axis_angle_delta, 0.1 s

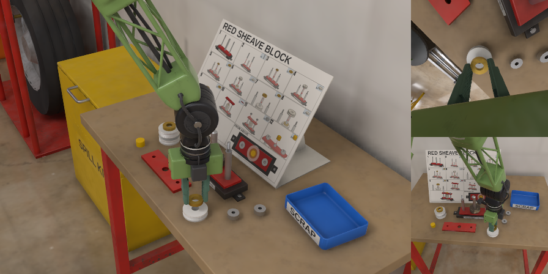R 824 -191 39, 0 0 -100, 99 -13 0, 32. Base. Camera 521 -1070 857, 29 77 -57, 94 -34 1

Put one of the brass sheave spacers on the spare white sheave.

position: 0.0 0.0 -1.3; rotation: -0.32 -0.95 0.04 0.1; gripper: 0.1
base: 0.0 0.0 0.0
